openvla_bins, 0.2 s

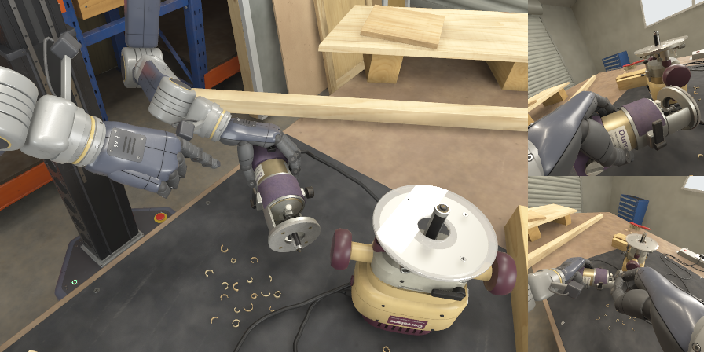R -131 -9 603, 11 32 94, 99 5 -13, 0, tips 33 78 94, 29 106 124, 6 41 64, -9 37 59, -22 38 54. L 29 6 775, 42 84 35, -91 37 21, 53, tips 17 -3 125, 20 -74 125, 3 -69 126, -12 -69 121, -27 -87 109. Camera 667, 1 -71 -70

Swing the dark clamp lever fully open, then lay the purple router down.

134 129 150 141 123 120 0 128 128 128 128 128 128 128 128 128 128 128 128 128 128 128 128 123 123 128 148 136 101 128 128 128 128 128 128 128 128 128 128 128 128 128 128 128
